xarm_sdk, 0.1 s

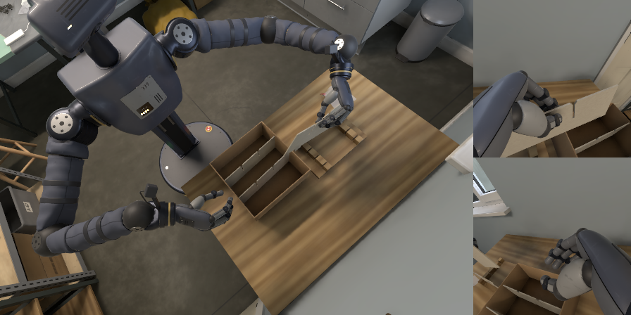R 551 -41 298, -3 84 -54, 100 6 5, 18, tips 15 30 124, 21 63 125, 4 63 125, -12 64 122, -28 66 109. L 591 334 264, -6 -79 -61, -99 14 -8, 0, tips 15 -38 124, 21 -52 126, 4 -53 125, -12 -52 121, -28 -50 110. Base. Camera 716 -26 924, -34 14 -93, 69 71 -14
right.set_servo_cartesian([550.9, -40.9, 297.7, 174.5, -56.9, 98.3])
right.set_gripper_position(159)
right.move_thumb(15.1, 30.3, 123.9)
right.move_index(21.0, 63.3, 125.4)
right.move_middle(4.1, 63.3, 125.4)
right.move_ring(-12.5, 63.5, 121.8)
right.move_little(-27.6, 65.6, 109.3)
left.set_servo_cartesian([591.1, 334.0, 264.3, -172.3, -51.6, -104.2])
left.set_gripper_position(0)
left.move_thumb(15.3, -37.8, 124.0)
left.move_index(20.6, -52.2, 126.0)
left.move_middle(4.4, -52.6, 124.9)
left.move_ring(-12.5, -51.5, 121.2)
left.move_little(-27.5, -49.7, 109.6)
base.move(0.0, 0.0, 0.0)

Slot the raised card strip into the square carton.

right.set_servo_cartesian([554.9, -19.5, 305.7, 173.1, -61.6, 97.0])
right.set_gripper_position(157)
right.move_thumb(15.2, 30.0, 123.9)
right.move_index(20.9, 63.6, 125.3)
right.move_middle(4.1, 63.6, 125.2)
left.set_servo_cartesian([590.4, 304.6, 283.0, -170.3, -60.9, -106.3])
left.move_thumb(15.3, -44.4, 121.9)
left.move_index(20.3, -47.7, 124.5)
left.move_middle(4.4, -53.0, 124.7)
left.move_ring(-12.4, -50.7, 121.0)
left.move_little(-27.2, -49.9, 109.3)
base.move(0.2, 0.0, 0.0)
